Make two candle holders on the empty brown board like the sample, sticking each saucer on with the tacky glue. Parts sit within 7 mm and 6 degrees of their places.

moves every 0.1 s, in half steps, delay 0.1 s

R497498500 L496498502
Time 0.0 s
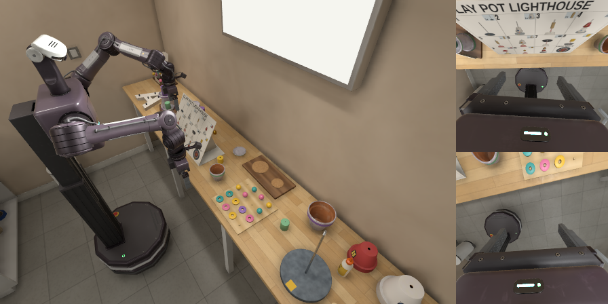C543 R445693420500600500546500411110e382605382 L416679546500600500546500411110e344599568

B500499501
B501495502
B502489504
B502483507
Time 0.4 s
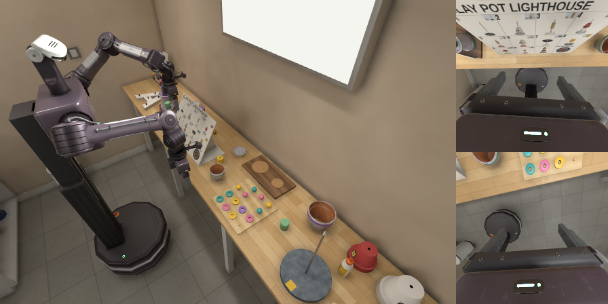C543 R445693420500600500546500411110e383605382 L416679546500600500546500411110e344599568

B503479510
B504474511
B505469513
L497500500 B505465515
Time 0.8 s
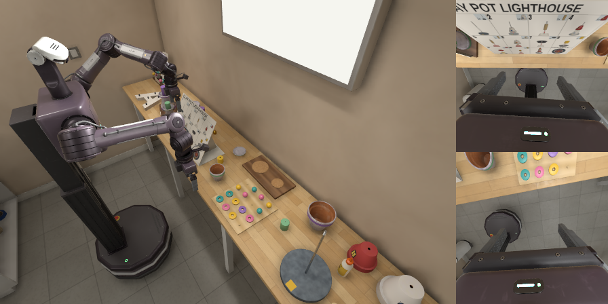C543 R454693415500600500549500413110e391605377 L421679541500600500549500413110e347599561

B506461517
B506458518
B507454520
B508451522
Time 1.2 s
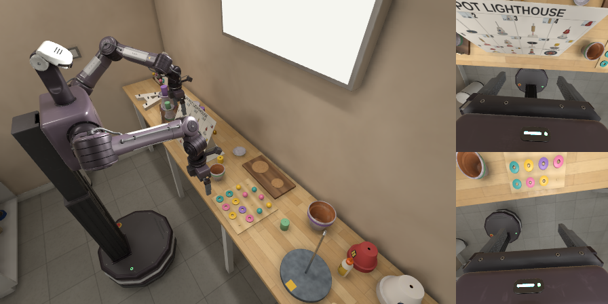C543 R465693410500600500553500415110e406605368 L427679534500600500553500415110e353599549

B508448523
B508446523
B509444524
B510443525
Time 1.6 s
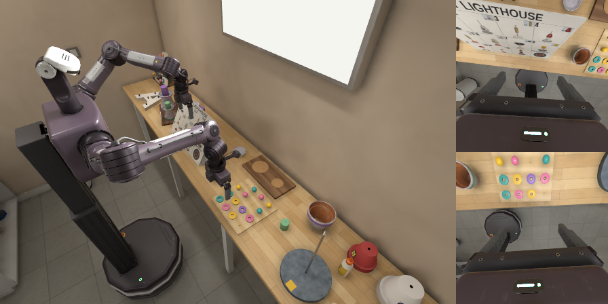C543 R486693402500600500559500420110e428605357 L438679522500600500560500420110e362599534

B509442525
R496498502 B509441526
B509441526
B509442525
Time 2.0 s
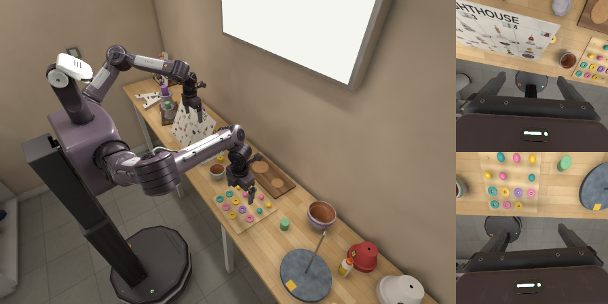C543 R508693396500600500566500425110e453605346 L450679512500600500566500425110e373599518

B509444524
B509445524
B509446524
B508449523
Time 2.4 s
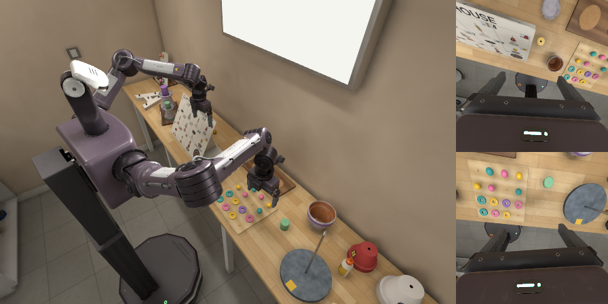C543 R529693391500600500571500430110e478605337 L462679503500600500571500430110e385599503

B508452521
B507455519
B506458518
B506462517
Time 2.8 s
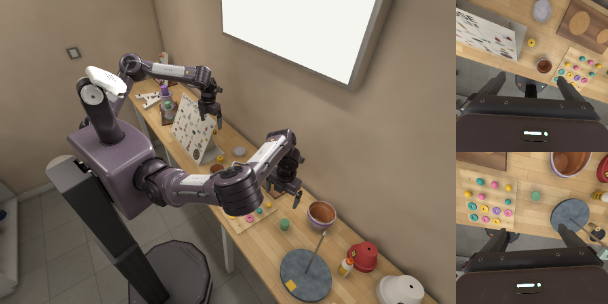C543 R547693389500600500576500435110e500605332 L473679496500600500576500435110e396599491

B505466515
B504471512
B504476510
B503481508
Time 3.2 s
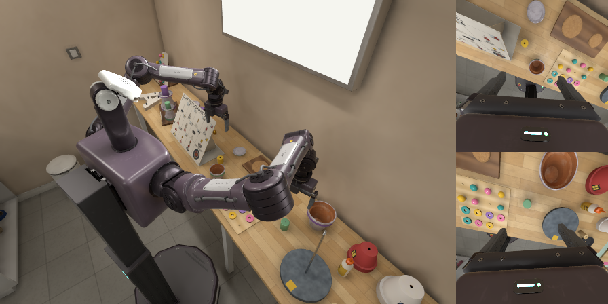C543 R558693388500600500578500438110e516605328 L480679492500600500578500438110e405599482

B502486507
B501491505
B500496502
hold
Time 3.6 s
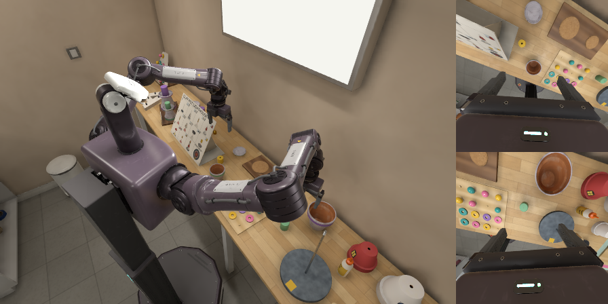C543 R564693388500600500580500439110e523604328 L484679490500600500580500439110e408599479

hold
hold
hold
hold
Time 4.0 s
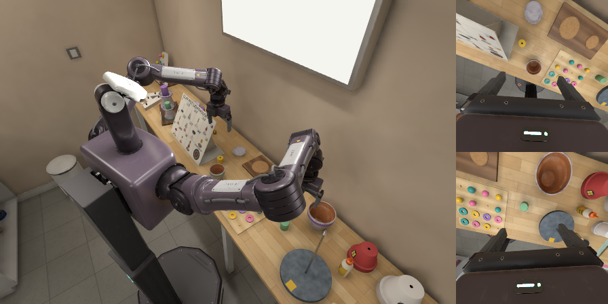C543 R563693388500600500579500439110e523605327 L483679490500600500580500439110e409599479

L495508496500502500500
L492520491
L489540485500506500500
L487560481500510500500
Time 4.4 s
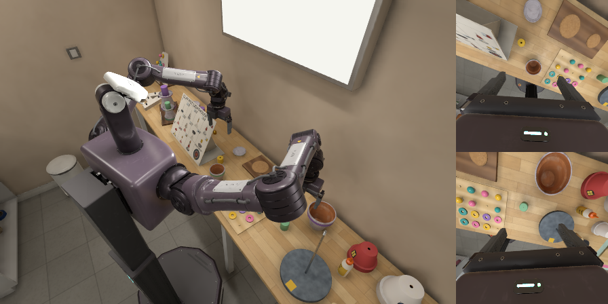C543 R564693388500600500579500439110e523605327 L483683489500600500579500438110e409600480

L486574476498510499500
L486582473498512499500e505534519
L485586472501512498500e508534515
L483588470501512498500e513542516
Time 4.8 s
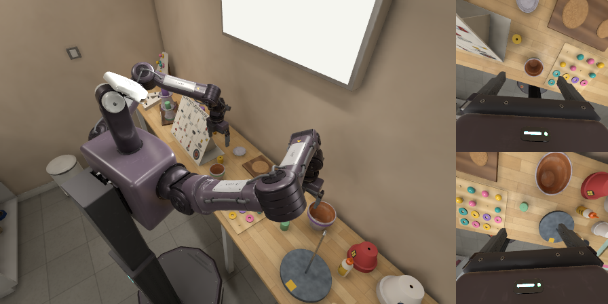C543 R564693388500600500580500439110e523605327 L481700484500600500573500431110e408606484

L483588470500512500500e513558521
L485586472500512500500e515562520
L486584476500512500500e517552511
L487582479500510500500e514556512
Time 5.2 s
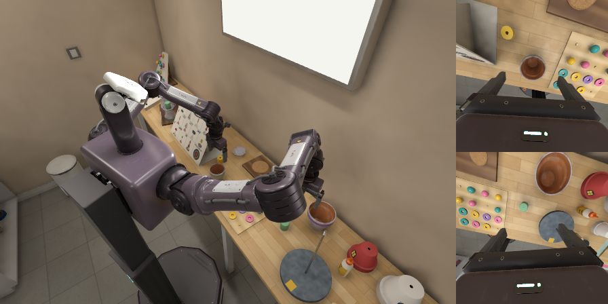C543 R564693388500600500579500439110e523605327 L478720477500600500566500425110e410618489

L490570484500506500500e512560510
L495558491498504499500
L495540496
L496522499501500498500
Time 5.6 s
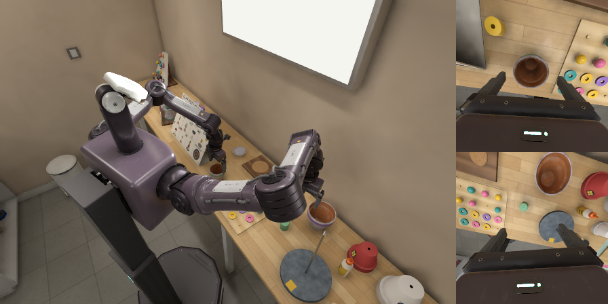C543 R564693388500600500579500439110e523605327 L477735474500600499563500422110e413629491

hold
hold
L497498500
hold
hold
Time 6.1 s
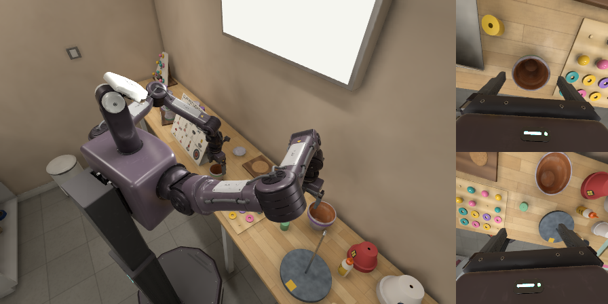C543 R564693388500600500579500439110e523605327 L477737474500600500563500422110e413631491

hold
hold
L494496501
hold
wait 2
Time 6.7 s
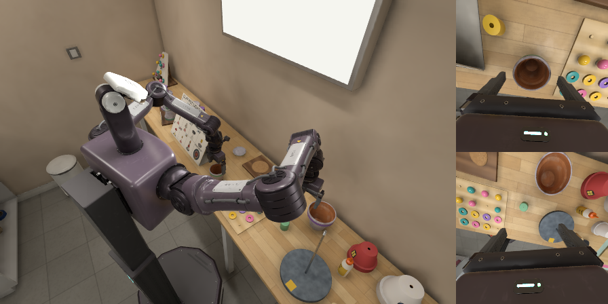C543 R564693388500600500579500439110e523605327 L476736475500600500563500422110e413631491

L498504499
L498512499
L497520500
L497528500
L497530500
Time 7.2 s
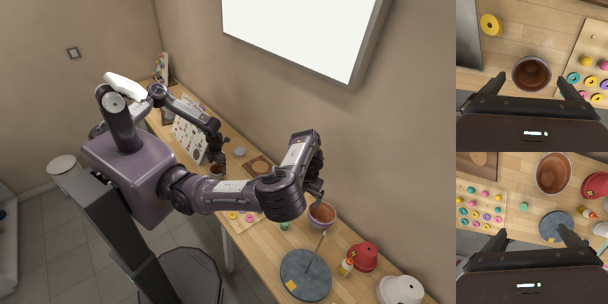C543 R564693388500600500579500439110e523605327 L476739475500600500563500422110e413632491

L497526500500500500460
L497518500500500500460
L497510500500500500460
hold
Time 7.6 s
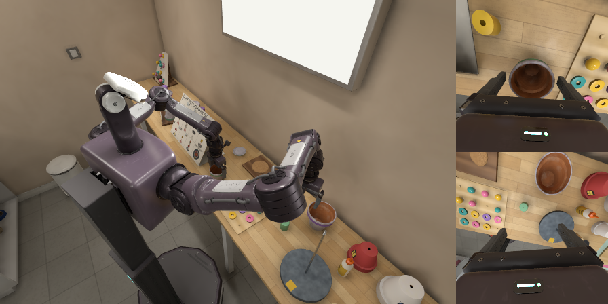C543 R564693388500600500579500439110e523605327 L476745475500600500563500422110e415636491

L497500497500500500460
L497498497500500500460
L497498497500500500490
L497498500500500500490
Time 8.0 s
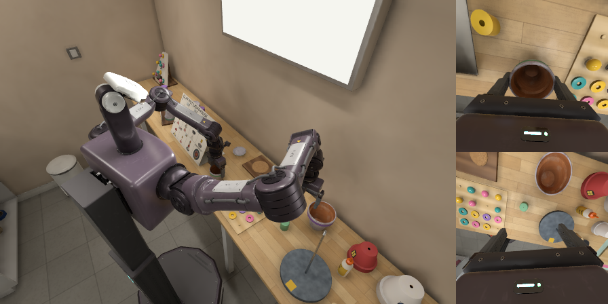C543 R564693388500600500579500439110e523605327 L476746475500600500563500422086e415637491

L497498500500500500490
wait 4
R490496502503498503500 L497492500
R481494507509498508500e495496496 L497482500
R466492513517496514500e492498485 L498464499498500496500e493476502
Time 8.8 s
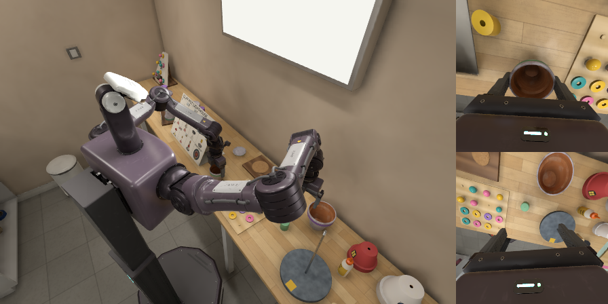C543 R563693389498600502580503440110e523605327 L476745475499600500563500422086e415636491

R451488519525494520500e494518469 L498448496495502493500
R440484523532492527500e498538459 L499436494490502487500
R436482527535490529500 L502430491485502477500
R432482529536490532500 L506428489480502468500
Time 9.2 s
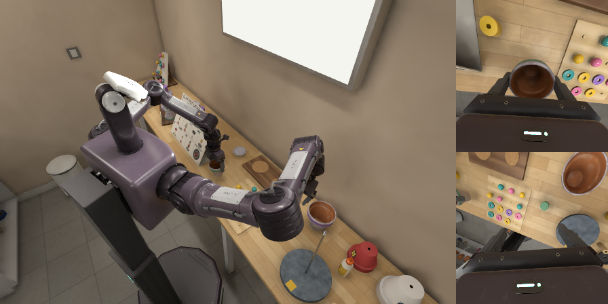C543 R552691393480596522580529447110e521609319 L477733474508600495562491422086e409630493

R430480531536490532500 L506428489475502461500
R432478529536490532500 L508426491472502459500
R433478527536490532500 L507426488472502459500e401514516
R433480530537490531500 L507424485472502459500e404516509
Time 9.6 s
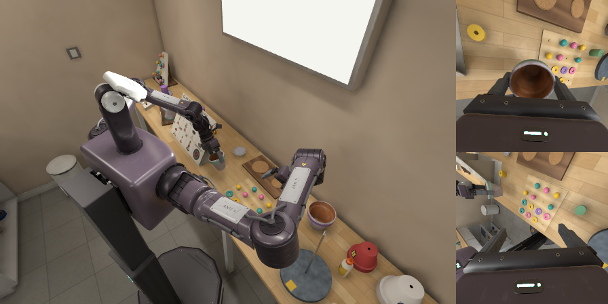C543 R538686400456578544572560466110e519620311 L479717472536590476553459426086e386630500

R437484536537490531500 L507422485472502459500e412524502
R441488550536490532500 L506424484473504457500e419528498
R445494566536490532500 L504426483473504457500
R450500578534492531500 L503430474472502459500
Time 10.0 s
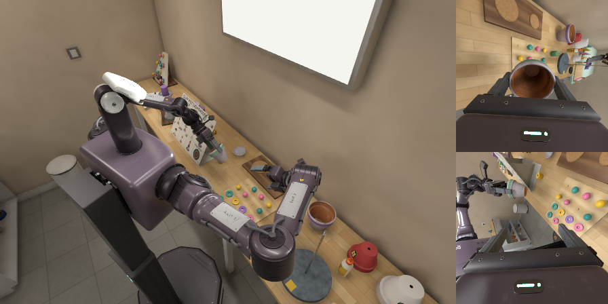C543 R526683408438554556559580488110e519627307 L481702468558571460536434435086e366634501

R454502587535492529500 L501434464472502459500
R453502588537490531500 L502440460472502459500
R454502587536492532500 L506450461472504459500
R459504580533494530500 L516464472475502461500e501538498
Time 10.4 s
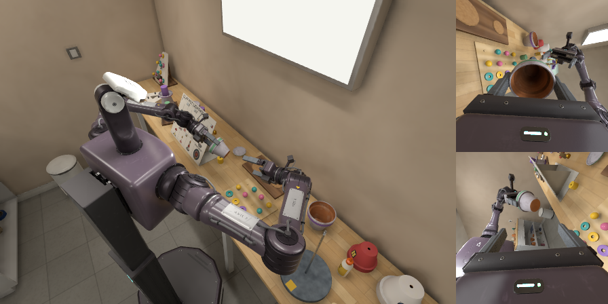C543 R514684429422517561535592519110e527641315 L482686461576535446507412453086e354643498

R467504568528494523500 L523478485480502468500
R476502548520496517500 L521490494486502476500
R485500527511500509500 L515498497492500485500
R491500511505500504500 L506498499495500493500
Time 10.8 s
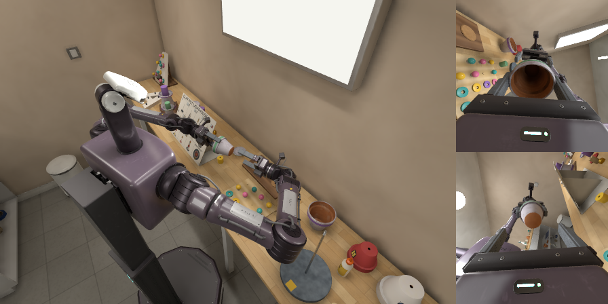C543 R508685443419493558518591537110e532656327 L487683458580511442487407465086e356650498

hold
hold
R498498499 L498498499
hold
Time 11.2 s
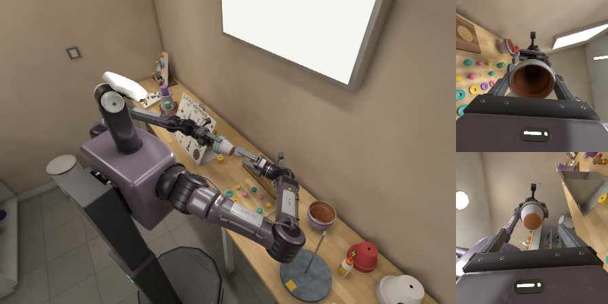C543 R508685443419491558518591538110e532658328 L488683458581509441486407466086e357652498

hold
R496498499
R494496498
hold
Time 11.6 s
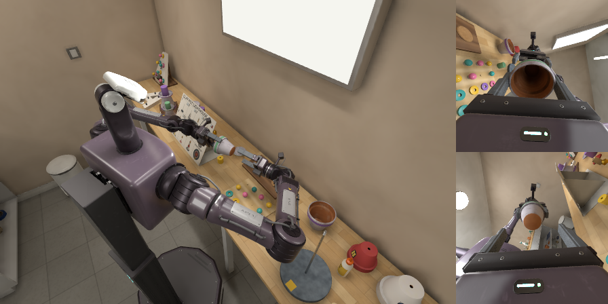C543 R508684443419491558518591538110e532658328 L488683458581509441486407466086e357652498

hold
hold
R492498504
R481498510
R468498520
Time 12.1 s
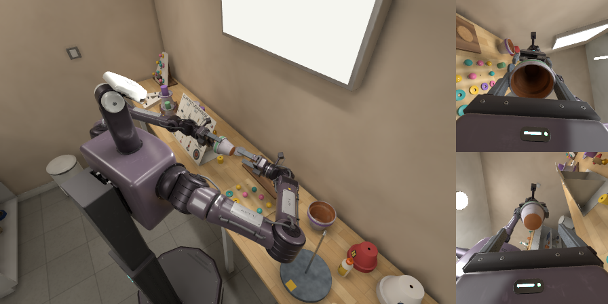C543 R507684444419491558518591538110e532658328 L488683458581509441486407466086e357652498

R457498527500498500500
R450496532
R448494535
R454494530
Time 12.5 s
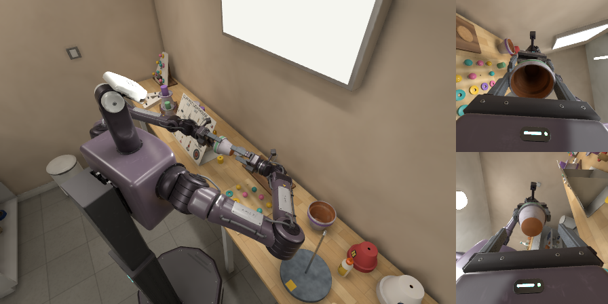C543 R499684449418491557517591538110e533661332 L488683458581509441486407466086e357652498

R465494520501500498460
R477496512501500498460
R486498507500500500460
hold
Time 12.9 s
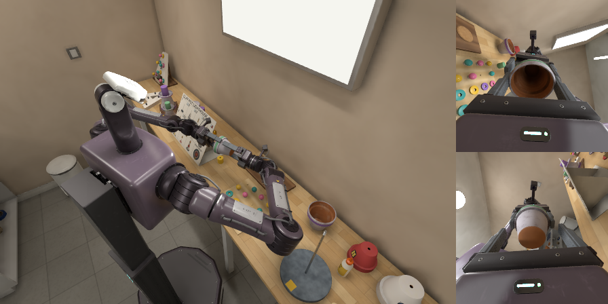C543 R491683455418491557518591539110e534664336 L488683458581509441486407466086e357652498

R497498497500500500460
R497498497500500500460
R498498499500500500460
R498498499500500500460
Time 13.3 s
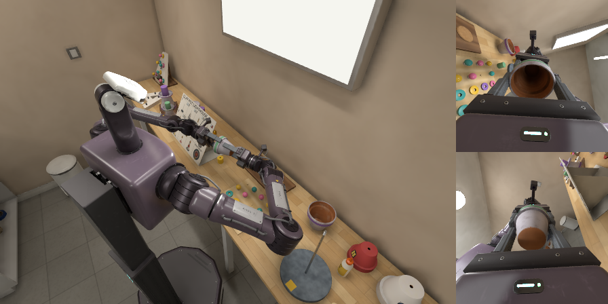C543 R490683455418491557517591539070e534665336 L488683458581509441486407466086e357652498

R498498499500500500460
R497498497500500500490
R497498497500500500490
R497500497500500500490
hold
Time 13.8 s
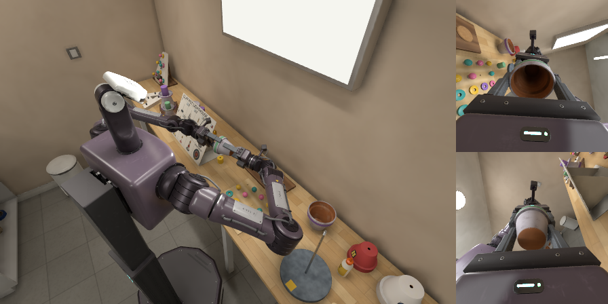C543 R491683455418491557517591538066e534665336 L488683458580509441486407466086e357652498

hold
R498498499 L497498500501498498524
hold
hold
L497498500500500500500
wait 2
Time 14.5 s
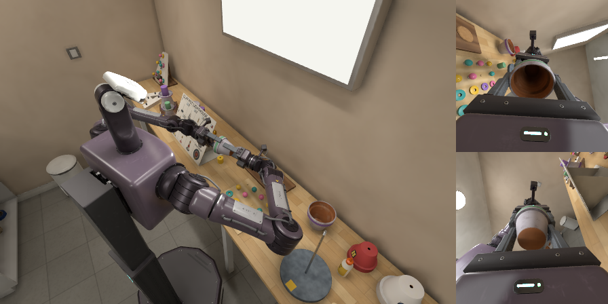C543 R491683455418491557517591538066e534665336 L488683458581509442486407466086e357652498

hold
hold
hold
hold
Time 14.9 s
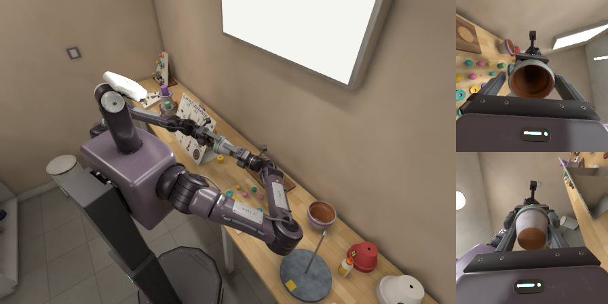C543 R491683455418491557517591538066e534665336 L488683458581509442486407466110e357652498

hold
R500498497 L492498501
R502498494 L484496507
R508500491 L470496517
R512502489500500497500 L458494525
R520510491496500492500 L452494530500500497500
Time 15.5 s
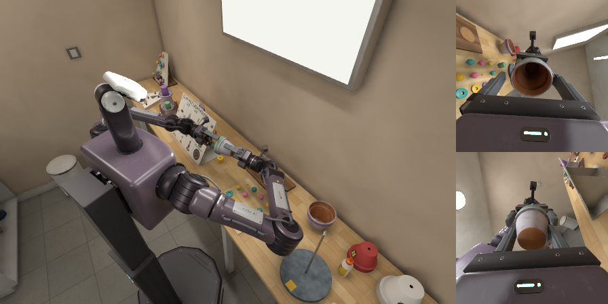C543 R492683455418491557517591538066e533664335 L486682459581509442486407466110e353651497

R528522495490500487500 L453496531501502496500
R539540504484500479500 L467498524501502496500
R549556510477500468500 L482498516501500496500
R557562516474500460500 L491500508
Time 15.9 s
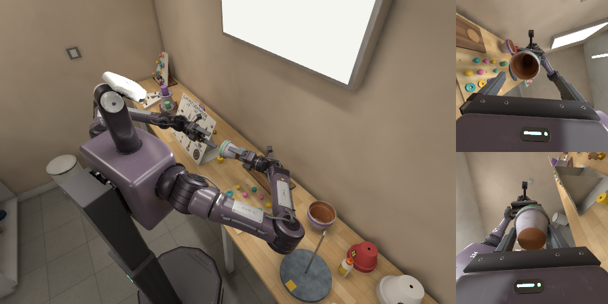C543 R498689454418504557527591532066e535661336 L475681467581507441483408466110e345650494

R560564519472500459500
R563562521470500457500e519470571
R566560521470500457500e517466577
R567558519470500457500
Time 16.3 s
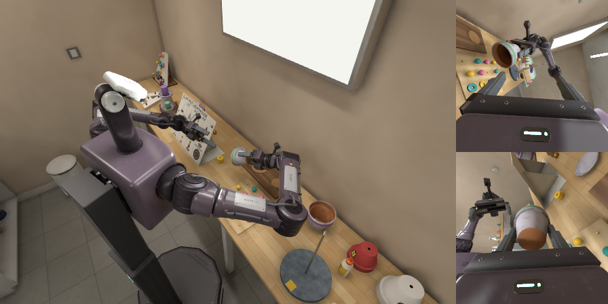C543 R511702457424536554551585515066e539655348 L474682468581507442482408465110e344650494

R567558519469500456500 L497498497
R569556521469500456500
R569556521470500457500
R570558519470500457500
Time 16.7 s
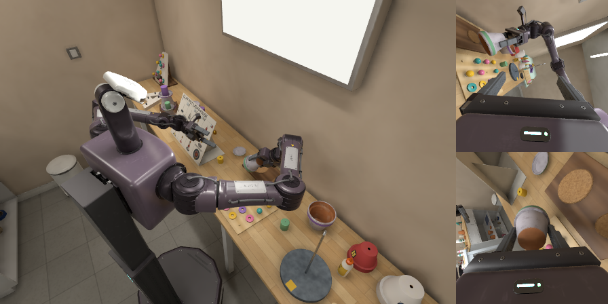C543 R528717463444573539578562496066e540649366 L474682468581506442482408466110e343650494

R568556518472500456500
R563550516475500461500
R552542512478500466500
R535530508484500476500
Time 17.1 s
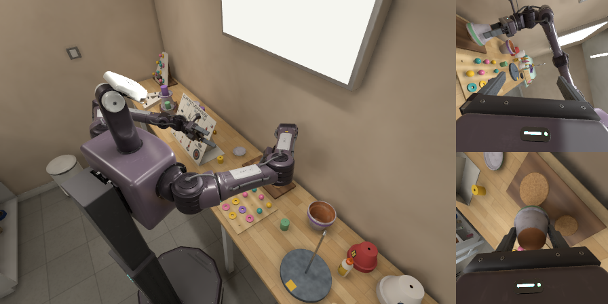C543 R542728466468592522592536487066e535645386 L474682468581506442482408466110e343650494

R519518505492500485500
hold
R498502496
hold
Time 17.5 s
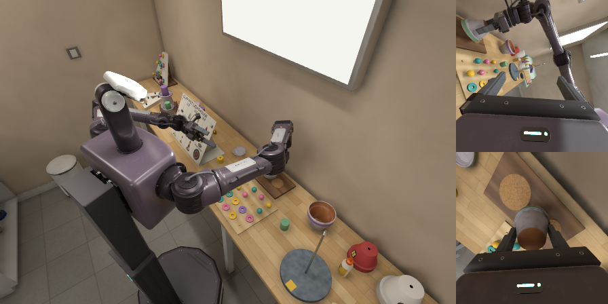C543 R550734469483598512597519484066e531645394 L474682468581506442482408466110e343650494

hold
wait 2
L500500497
hold
R497498495
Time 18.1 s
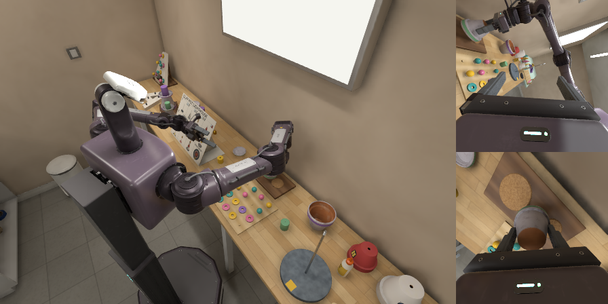C543 R550734468483598512597519484066e531645394 L474682468581506442482408466110e344650494

L498498496
hold
L500498497
R501498493498500499500
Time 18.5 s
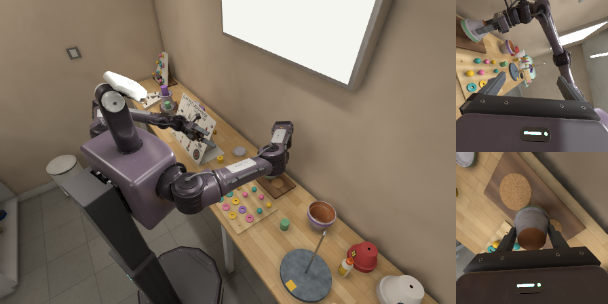C543 R550734468483598512597519484066e532645394 L474682468581506442482408466110e343650494

R507500488497500495500
R515504479493500489500
R525508466487500484500
R530512460486500483500e494494513
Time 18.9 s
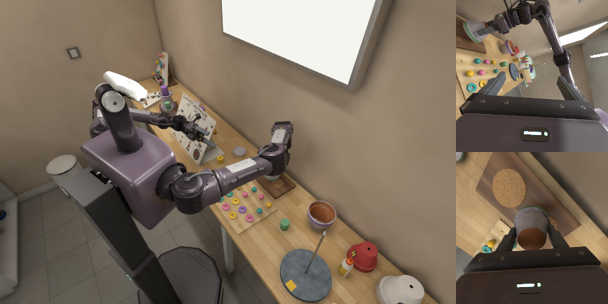C543 R552736465488599508598513483066e532645394 L475682468581506442482408466110e344650494

R529518465487500484500e493496515 Le510494503
R522522474490500487500
R510524485
R501524493497500497500
